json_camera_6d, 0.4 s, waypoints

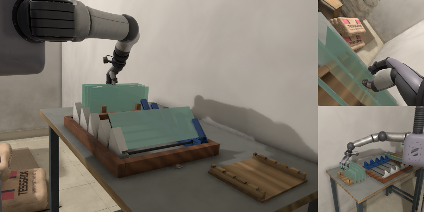R -222 -84 1280, 1 100 10, -56 -7 82, 14, tips 13 26 104, 20 53 105, 5 53 105, -8 34 56. Base. Camera 1113, 7 -97 -22
{"arm": {"position": [-0.222, -0.084, 1.280], "rotation": [-0.825, 0.065, -0.561, -0.564, -0.071, 0.822], "gripper": 0.014, "thumb": [0.013, 0.026, 0.104], "index": [0.020, 0.053, 0.105], "middle": [0.005, 0.053, 0.105], "ring": [-0.008, 0.034, 0.056]}, "base": [0.000, 0.000, 0.000]}

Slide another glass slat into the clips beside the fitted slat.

{"arm": {"position": [-0.222, -0.081, 1.281], "rotation": [-0.825, 0.066, -0.561, -0.565, -0.072, 0.822], "gripper": 0.014, "thumb": [0.013, 0.026, 0.104], "index": [0.020, 0.052, 0.105], "middle": [0.005, 0.053, 0.105], "ring": [-0.008, 0.034, 0.056]}, "base": [0.000, 0.000, 0.000]}
